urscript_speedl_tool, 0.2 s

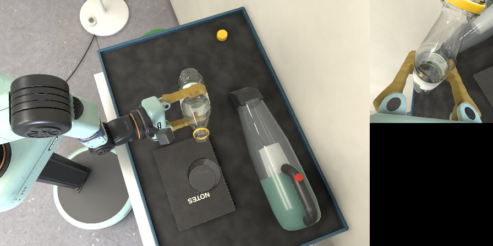R 35 631 228, 89 20 41, 5 85 -52, 59. Camera 1750, 1 96 28, 100 -1 0

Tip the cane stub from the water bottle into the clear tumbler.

speedl(in_tool([0.032, 0.005, 0.044, 0.00, 0.28, 0.68]), a=5)
rq_move(130)
